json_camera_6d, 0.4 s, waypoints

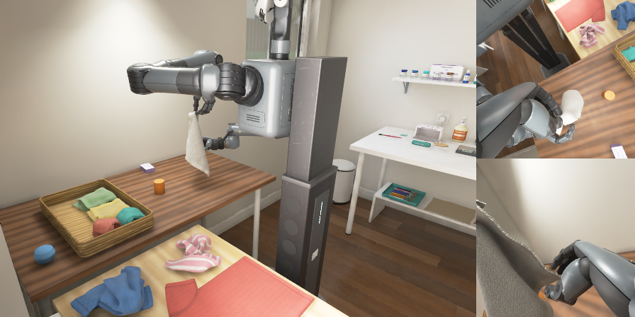R -208 -47 1468, -47 51 -72, -87 -39 30, 31, tips 17 23 124, 26 71 125, 6 71 125, -15 71 121. L -184 -218 1331, -52 63 58, -67 -72 18, 0, tips 18 -42 121, 25 -58 124, 6 -57 123, -13 -54 121. Base. Camera 1378, 2 -93 -36
{"right": {"position": [-0.208, -0.047, 1.468], "rotation": [0.130, -0.768, -0.627, -0.873, -0.388, 0.295], "gripper": 0.031, "thumb": [0.017, 0.023, 0.124], "index": [0.026, 0.071, 0.125], "middle": [0.006, 0.071, 0.125], "ring": [-0.015, 0.071, 0.121]}, "left": {"position": [-0.184, -0.218, 1.331], "rotation": [-0.529, 0.298, -0.795, -0.674, -0.717, 0.180], "gripper": 0.000, "thumb": [0.018, -0.042, 0.121], "index": [0.025, -0.058, 0.124], "middle": [0.006, -0.057, 0.123], "ring": [-0.013, -0.054, 0.121]}, "base": [0.000, 0.000, 0.000]}

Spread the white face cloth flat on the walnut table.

{"right": {"position": [-0.213, -0.041, 1.461], "rotation": [0.129, -0.768, -0.627, -0.873, -0.388, 0.295], "gripper": 0.030, "thumb": [0.017, 0.023, 0.124], "index": [0.026, 0.070, 0.125], "middle": [0.006, 0.071, 0.124], "ring": [-0.015, 0.070, 0.121]}, "left": {"position": [-0.184, -0.217, 1.331], "rotation": [-0.529, 0.298, -0.795, -0.674, -0.717, 0.180], "gripper": 0.000, "thumb": [0.018, -0.048, 0.119], "index": [0.024, -0.052, 0.122], "middle": [0.006, -0.057, 0.122], "ring": [-0.013, -0.054, 0.121]}, "base": [0.000, 0.000, 0.000]}
